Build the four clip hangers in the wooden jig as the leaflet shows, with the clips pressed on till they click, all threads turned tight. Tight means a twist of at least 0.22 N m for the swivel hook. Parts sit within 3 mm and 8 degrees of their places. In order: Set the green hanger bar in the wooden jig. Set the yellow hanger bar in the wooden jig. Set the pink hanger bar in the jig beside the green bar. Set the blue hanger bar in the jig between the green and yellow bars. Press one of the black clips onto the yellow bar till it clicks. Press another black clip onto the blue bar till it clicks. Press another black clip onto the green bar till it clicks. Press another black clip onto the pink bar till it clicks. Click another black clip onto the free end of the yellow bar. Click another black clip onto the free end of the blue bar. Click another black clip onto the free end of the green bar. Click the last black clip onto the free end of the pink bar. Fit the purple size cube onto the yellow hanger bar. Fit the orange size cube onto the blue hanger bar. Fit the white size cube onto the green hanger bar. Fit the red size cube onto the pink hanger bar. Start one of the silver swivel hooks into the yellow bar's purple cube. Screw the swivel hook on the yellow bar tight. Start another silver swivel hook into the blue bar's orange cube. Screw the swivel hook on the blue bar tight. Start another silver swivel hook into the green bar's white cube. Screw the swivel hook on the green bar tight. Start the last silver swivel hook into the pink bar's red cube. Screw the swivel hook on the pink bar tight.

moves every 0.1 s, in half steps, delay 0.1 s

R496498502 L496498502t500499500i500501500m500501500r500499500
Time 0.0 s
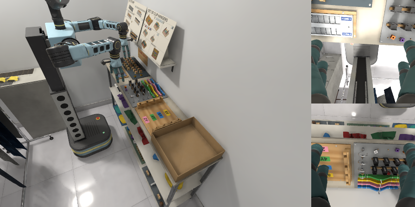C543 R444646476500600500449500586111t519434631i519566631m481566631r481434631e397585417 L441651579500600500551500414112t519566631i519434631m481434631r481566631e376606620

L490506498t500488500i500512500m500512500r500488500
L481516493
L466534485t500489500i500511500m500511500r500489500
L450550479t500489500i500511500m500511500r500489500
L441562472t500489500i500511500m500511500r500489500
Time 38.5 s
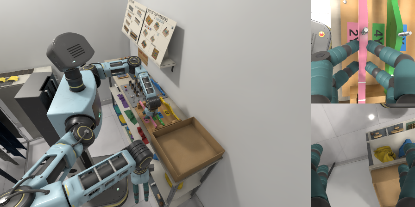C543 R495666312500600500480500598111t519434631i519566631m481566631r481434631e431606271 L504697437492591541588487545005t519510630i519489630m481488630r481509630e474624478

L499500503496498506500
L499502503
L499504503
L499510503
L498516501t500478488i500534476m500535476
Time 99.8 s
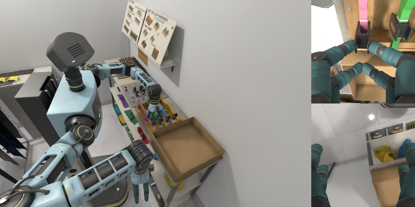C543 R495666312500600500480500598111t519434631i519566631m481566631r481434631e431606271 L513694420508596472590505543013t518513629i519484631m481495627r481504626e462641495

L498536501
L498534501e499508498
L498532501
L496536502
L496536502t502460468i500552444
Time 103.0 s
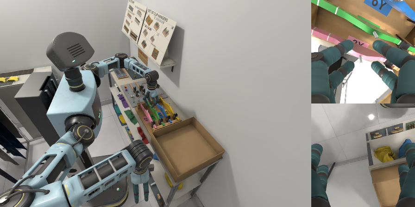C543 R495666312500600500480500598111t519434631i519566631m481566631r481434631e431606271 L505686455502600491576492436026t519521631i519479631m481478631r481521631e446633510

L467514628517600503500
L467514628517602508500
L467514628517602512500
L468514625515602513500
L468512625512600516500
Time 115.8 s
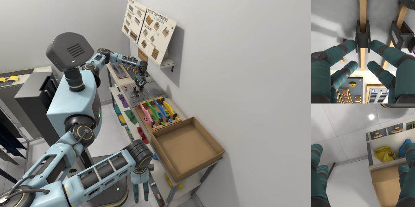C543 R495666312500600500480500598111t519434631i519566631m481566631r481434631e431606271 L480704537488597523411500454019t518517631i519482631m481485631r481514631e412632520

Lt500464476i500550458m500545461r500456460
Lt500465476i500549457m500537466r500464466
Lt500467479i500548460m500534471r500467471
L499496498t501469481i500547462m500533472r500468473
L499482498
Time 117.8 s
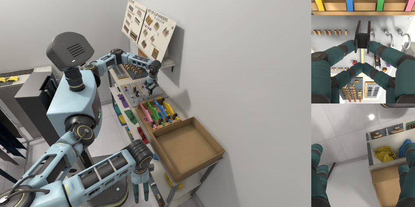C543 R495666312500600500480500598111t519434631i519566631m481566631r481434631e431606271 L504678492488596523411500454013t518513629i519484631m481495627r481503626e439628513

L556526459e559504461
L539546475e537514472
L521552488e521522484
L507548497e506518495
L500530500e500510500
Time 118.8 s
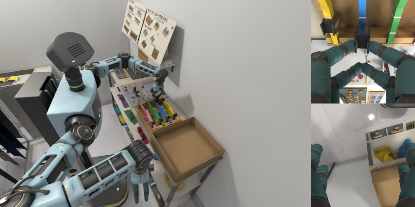C543 R495666312500600500480500598111t519434631i519566631m481566631r481434631e431606270 L514689484488597523411500455013t518513629i519484631m481495627r481503626e453631505

hold
L498498501501500497500
L496498500504500494500
L496500500505500491500
L496500500507500490500
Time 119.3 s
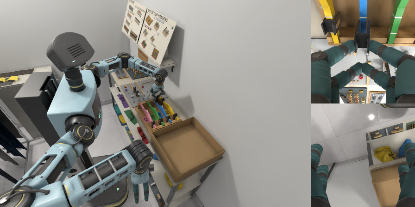C543 R495666312500600500480500598111t519434631i519566631m481566631r481434631e431606270 L514688484490596524411502455013t519513629i519484631m481495627r481503626e452631506

L496502500506500493500
L496504500
L496510502
L498520501
L498528501
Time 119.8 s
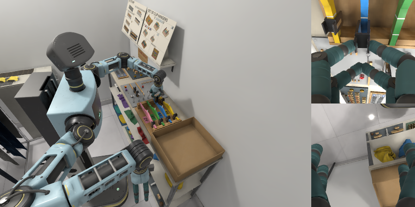C543 R495666312500600500480500598111t519434631i519566631m481566631r481434631e431606270 L514690484494596527411507455013t519513629i519484631m481495627r481503626e451632507

L497536499
L498538501
L498538501
L498538501499500498500t499462473i500553438
L498536501
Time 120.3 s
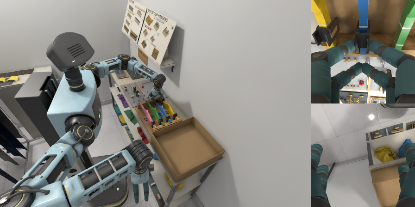C543 R495666312500600500480500598111t519434631i519566631m481566631r481434631e431606270 L514698484493596527411507455013t519513629i519484631m481495627r481503626e451634506

L497534499
L496534500
L496536502t501461470i500554442
L499534503
hold
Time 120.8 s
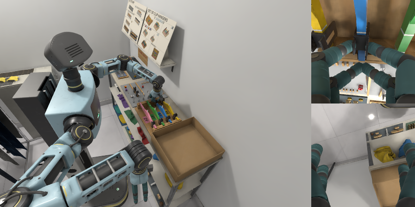C543 R494666312500600500480500598111t519434631i519566631m481566631r481434631e431606270 L514701483496596527411509454013t517510627i519482630m481495627r481503626e451636506

Lt502465473i500556442
hold
hold
L502520504
L502512504t500472482i500550461m500535468r500466469
L502504504t500490496i500521492m500514492r500486492
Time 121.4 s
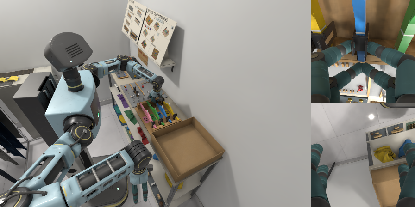C543 R494666312500600500480500598111t519434631i519566631m481566631r481434631e431606270 L513701483496596526411509455013t518510627i519481631m481495627r481503626e451636506

L502498504t500501500i500499500m500499500r500501500
L501498502t500503500i500497500m500497500r500503500
Lt500504500i500495500m500496500r500505500
Lt500510502i500492500m500487502r500514503
L498496501t501513503i500494500m500486503r500515504
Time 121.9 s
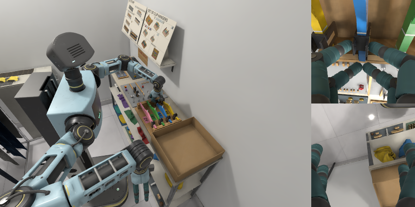C543 R495666312500600500480500598111t519434631i519566631m481566631r481434631e431606270 L514701484494596527411507455024t518516628i519476631m481489628r481510627e451636506

L498484501t501511503i500499500m500487503r500514504
L495470503t501501502i500505500m500495502r500506502
L485460511t500490498i500517495m500515496r500486496
L471458522499500503500t500497501i500504500m500500501r500500501
L449468541t500489496i500517494m500516494r500484494
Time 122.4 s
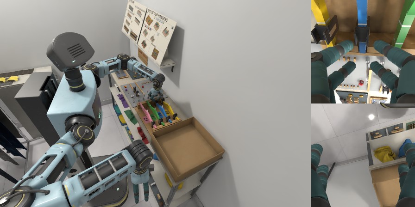C543 R495666312500600500480500598111t519434631i519566631m481566631r481434631e431606270 L513696485494596527411507455022t519520630i519482629m481484629r481516629e450634507

L429480560497498503500t500502501i500495502m500493502r500507502
L415492573497498503500t500502501i500495502r500507502
L408498578498498505500
L405502580498500505500
L405504580498500505500
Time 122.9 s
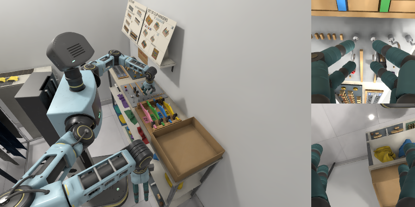C543 R495666312500600500480500598111t519434631i519566631m481566631r481434631e431606270 L494693500492596525411504454025t519521631i519479631m481480631r481521631e429632517

L406504579498500505500
L409504575498498505500
L421506563
L439512548
L462520531499500503500
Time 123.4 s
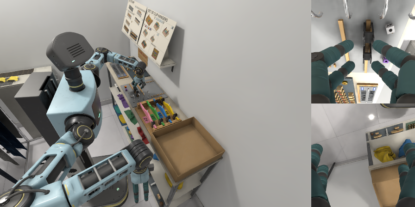C543 R495666312500600500480500598111t519434631i519566631m481566631r481434631e431606270 L476694515490597524411502454026t519521631i519479631m481479631r481521631e410630520

L481524516
L494518505499500503500
hold
hold
hold
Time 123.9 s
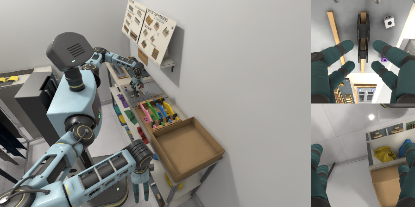C543 R495666312500600500480500598111t519434631i519566631m481566631r481434631e431606270 L473698518488597523411500454026t519521631i519479631m481479631r481521631e405630520

L499510498
L499524498
L499530498500502500500
L497528499t500496500i500505500m500504500r500495500
L497520499
L497512499t500495500i500505500m500504500r500495500
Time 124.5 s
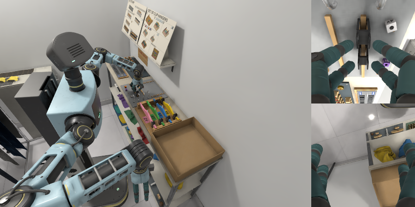C543 R495666312500600500480500598111t519434631i519566631m481566631r481434631e431606270 L473702517488597523411500454025t519520631i519479631m481479631r481521631e407631520

Lt500495500i500505500m500504500r500495500
Lt500499500i500502500m500501500r500498500
Lt500483492i500527486m500525487r500474486
L498502501t500469480i500546464m500543467r500457465
Lt500464474i500550454m500545458r500456457
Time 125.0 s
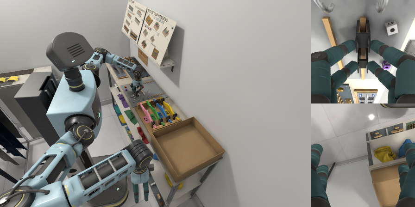C543 R495666312500600500480500598111t519434631i519566631m481566631r481434631e431606270 L473704517488597523411500454015t519515630i519484631m481493627r481505627e407631520

Lt500467478i500548458m500536468r500465467
Lt500466477i500550454m500537465r500463465
L497496499t499466476i500550452m500538464r500463463
L497484499
L499466498t500464474i500552447m500540459r500461459
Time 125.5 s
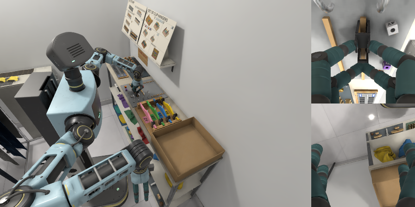C543 R495666312500600500480500598111t519434631i519566631m481566631r481434631e431606270 L473704517488597523411500454013t518514629i519484631m481495626r481504626e407631520

L501440493t501462471i500552443m500541455r500460455
L505422487i500552442r500460454
L512420479t500462471
L521428468
L528444456
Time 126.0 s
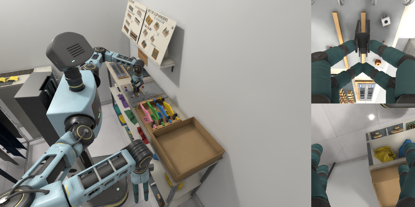C543 R495666312500600500480500598111t519434631i519566631m481566631r481434631e431606270 L475688514489597523411500455013t519513629i519484631m481495626r481504626e407630520

L533456447
Re500500500 L539470438e563494497
L546482428
L554494417
L558504407
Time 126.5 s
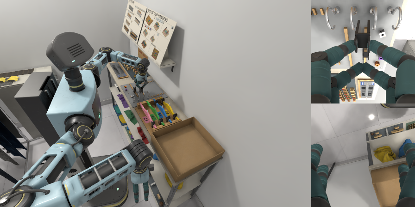C543 R495666312500600500480500598111t519434631i519566631m481566631r481434631e431606270 L484682502488597523411500454013t519513629i519484631m481495626r481504626e418629519

L564510400
L562514401i500552441
L554516413
L542518430
L525524455
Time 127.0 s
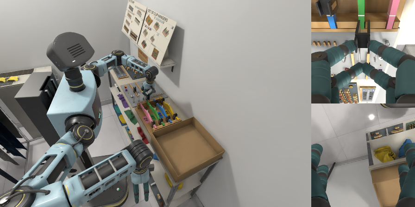C543 R495666312500600500480500598111t519434631i519566631m481566631r481434631e431606270 L499685479488596523411500454013t519513629i519484631m481495626r481504626e443631511

L512526479e519504489
L504520494
hold
hold
hold
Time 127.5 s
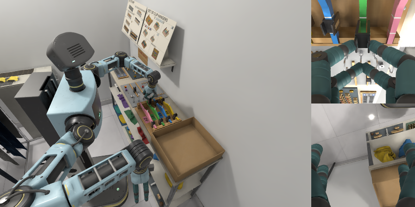C543 R495666312500600500480500598111t519434631i519566631m481566631r481434631e431606270 L501689477488597523411500454013t519513629i519484631m481495626r481504626e446631510

L496502500505504496500
L494506501507506492500
L494516501507506492500
L496524502
L498532501t499463472i500552440
L498536501
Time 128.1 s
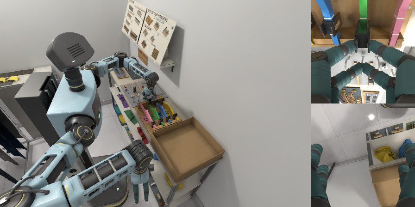C543 R495666312500600500480500598111t519434631i519566631m481566631r481434631e431606270 L500691477493596527410505457013t519513629i519484631m481495626r481504626e446632510

L498538501
L498538501
L498538501
L498536501
L498532501
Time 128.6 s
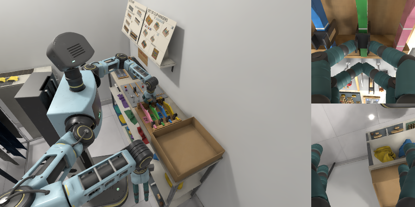C543 R495666312500600500480500598111t519434631i519566631m481566631r481434631e431606270 L501700477492596527410505457013t518514629i519484631m481495626r481504626e446635510

L496536502t501462471i500552443
L499534503
hold
Lt500466475
L502526504
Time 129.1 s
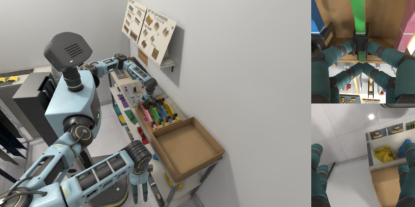C543 R494666312500600500480500598111t519434631i519566631m481566631r481434631e431606270 L500702476494596527410506457013t519510626i519481630m481495626r481504626e446636510

hold
L502524504
L502518504
L502510504t501473483i500549462m500535469r500465468
L502504504t500490496i500521492m500514492r500486492
L500500504t500501500i500499500m500499500r500501500
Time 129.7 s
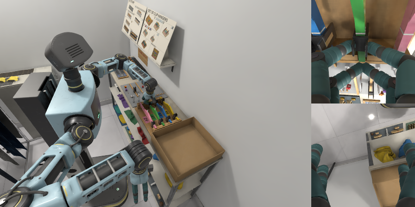C543 R495666312500600500480500598111t519434631i519566631m481566631r481434631e431607270 L500701476494596527410506457014t518511627i519481631m481495626r481504626e446636510

L500498504t500503500i500497500m500497500r500503500
Lt500504500i500495500m500496500r500504500
L499500503t500510502i500493500m500488502r500513502
L498496501t501513503m500486503r500515503
L497484499t501511503i500498500m500487503r500514503
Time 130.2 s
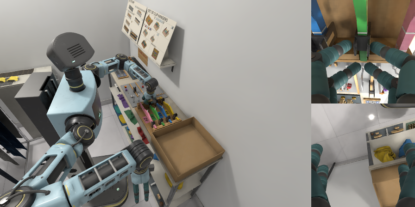C543 R495666312500600500480500598111t519434631i519566631m481566631r481434631e431606270 L501701477493596527410505457028t518519628i519475631m481487628r481512628e446636510

L496470502t501501503i500504500m500494503r500507503
L489460514t500490498i500518495m500514496r500486496
L479456532498498501500t500497501i500504500m500500501r500500501
L463464557t500490498i500515496m500514496r500486496
L450474578t500502501i500495502m500493502r500507502
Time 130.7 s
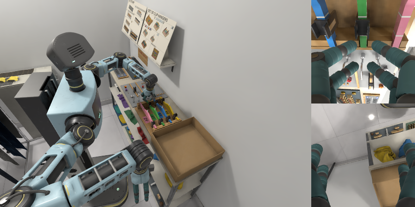C543 R495666312500600500480500598111t519434631i519566631m481566631r481434631e431606270 L497693481492596526410505457020t519520630i519483629m481485629r481515629e440633513

L440486594499498503500t500502501m500494502
L435492603
L434494604499498503500
L434494604499498503500
L434494604499498503500
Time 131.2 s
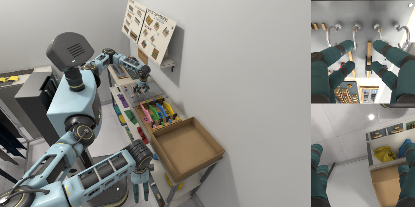C543 R495666312500600500480500598111t519434631i519566631m481566631r481434631e431606270 L485691501491596525410503456026t519521631i519479631m481479631r481520631e422631519

L435496603499498503500
L437498602499498503500
L439504597499498503500
L448514582499498503500
L460524561
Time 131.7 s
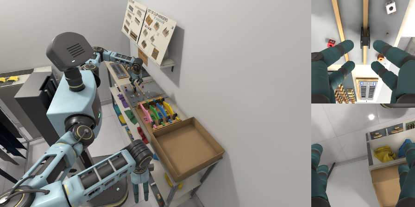C543 R495666312500600500480500598111t519434631i519566631m481566631r481434631e431606270 L469692526489597523411501455026t519522631i519479631m481479631r481521631e399629519

L477532535501498502500
L488532517
L495522504
hold
L499502498
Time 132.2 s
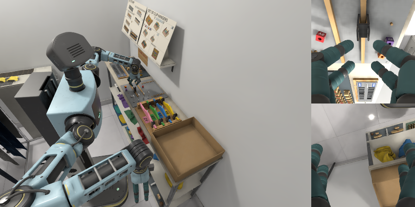C543 R495666312500600500480500598111t519434631i519566631m481566631r481434631e431606270 L466697530488597523411500454026t519522631i519479631m481479631r481521631e398629518

hold
hold
L499512498
L499524498500502500500
L499530498
L497528499t500495500i500504500m500505500r500496500
